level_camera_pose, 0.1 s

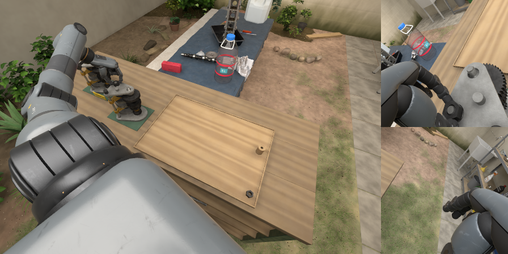R 576 390 -14, 0 100 0, 68 0 73, 96, tips 17 -13 122, 29 106 123, 6 107 125, -18 107 121. L -362 512 649, 1 100 0, -89 1 -46, 13, tips 17 -25 124, 25 -65 125, 6 -45 64, -14 -43 57. Base. Head 43 54. Camera 721, 0 81 59, 100 0 0
R644597246500600500568500573096t500500500i500500500m500500500r500500500 L410628412501600500411501454013t500500500i500500500m500500500r500500500 B500500500 E500500

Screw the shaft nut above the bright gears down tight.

L409628412501600499425500434016t500502500i500498500
